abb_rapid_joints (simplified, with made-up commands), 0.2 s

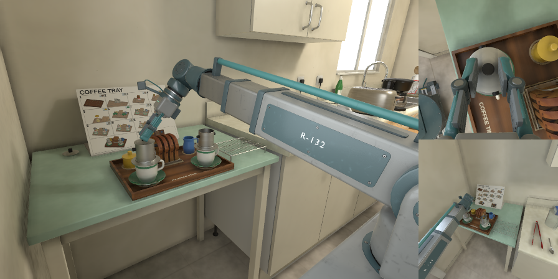R joints -5 101 85 85 35 -87 -68, 703 187 172, 16 59 -79, 97 -26 0, 26. Torso joints 616. Base. Camera 20 427 398, 77 -55 -33, -58 -82 1
MoveAbsJ [-4.8,100.6,85.0,85.0,35.4,-86.6,-67.7], v10, fine, tool0;
g_MoveTo 25.9;
Set_torso [615.7];
Set_base [0.0,0.0,0.0];

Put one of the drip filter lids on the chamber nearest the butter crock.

MoveAbsJ [-4.8,100.7,85.1,85.1,35.4,-86.7,-67.7], v10, fine, tool0;
g_MoveTo 29.2;
Set_base [0.0,-0.1,0.0];
